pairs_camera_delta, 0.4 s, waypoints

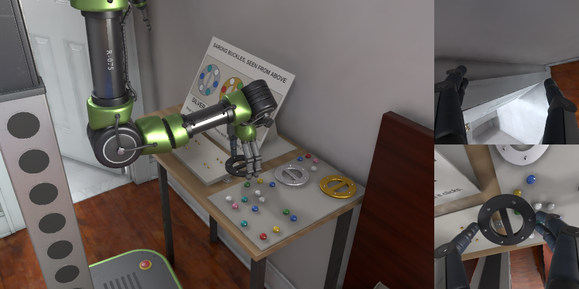R 71 50 1174, 2 85 53, 41 48 -78, 95, tips 0 -56 145, 12 56 147, -12 56 147. L -299 -568 1791, 9 15 98, 16 97 -16, 126, tips 0 75 145, 12 -74 147, -12 -74 147. Base. Camera 749, -1 -84 -54

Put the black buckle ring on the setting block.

R: position x=-69 y=-33 z=+61 rotation rx=+0.9 ry=-0.3 rz=+0.5 grip=-15 thumb thumb_x=+0 thumb_y=+6 thumb_z=+1 index index_x=+0 index_y=-6 index_z=+1 middle middle_x=+0 middle_y=-5 middle_z=+0 | L: position x=+0 y=+0 z=+0 rotation rx=+0.1 ry=+0.0 rz=+0.0 | base forward=+0 left=+0 turn_left=+0.0
